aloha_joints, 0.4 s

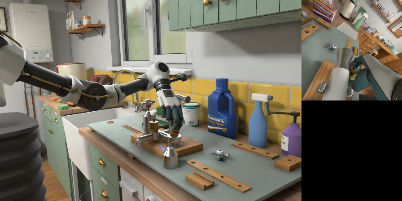R joints 57 -7 42 -40 -113 106, 581 -262 149, 0 0 -100, -36 -93 0, 29, tips 15 24 124, 24 69 125, 5 67 125, -10 43 56, -22 42 50. Torso joints 455. Base. Camera -80 -934 416, 63 76 -18, 77 -64 -4
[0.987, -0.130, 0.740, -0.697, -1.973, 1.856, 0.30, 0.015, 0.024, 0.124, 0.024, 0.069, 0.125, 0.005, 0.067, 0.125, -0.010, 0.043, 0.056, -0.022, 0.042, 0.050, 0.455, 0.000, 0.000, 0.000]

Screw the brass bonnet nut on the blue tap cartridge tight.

[0.930, -0.136, 0.845, -0.741, -1.932, 1.711, 0.39, 0.014, 0.019, 0.124, 0.024, 0.074, 0.125, 0.005, 0.073, 0.125, -0.011, 0.042, 0.056, -0.022, 0.041, 0.051, 0.455, 0.000, 0.000, 0.000]
